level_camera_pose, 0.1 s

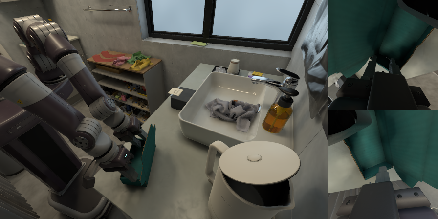R -141 499 252, 39 92 -9, 90 -40 -19, 0. L -125 504 400, 43 90 7, -90 44 -3, 38. Base. Camera 559, -5 64 76, 100 7 0
R465625313539592491590460481000 L469626350543590507410544497038 B500500500

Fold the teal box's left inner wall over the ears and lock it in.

R464627313538592491590461482000 L469627352543590510410543498038
